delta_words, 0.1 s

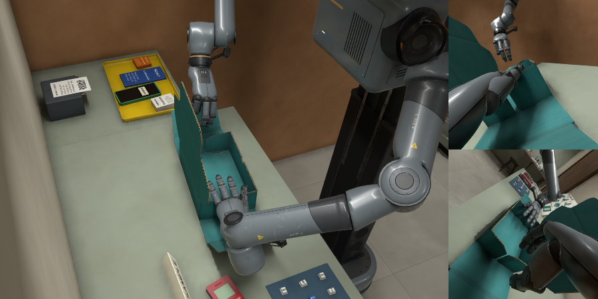R -21 856 1002, -19 97 -12, 29 -6 -95, 52, tips 17 13 123, 27 81 125, 6 81 124, -13 41 67. L 77 970 736, 2 86 51, 33 47 -82, 27, tips 58 -103 74, 33 -140 100, 6 -153 101, -22 -144 97. Base. Camera 979, 4 70 71, 100 -5 0

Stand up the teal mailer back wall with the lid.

R left 4 down 1 away 16 tipaway 1 tipright 5 open 11t500496500i501504500m500503501r500500500 L down 10 near 2 tipright 1 open 1t498499500i500499499m500500501r500502502 B500500500
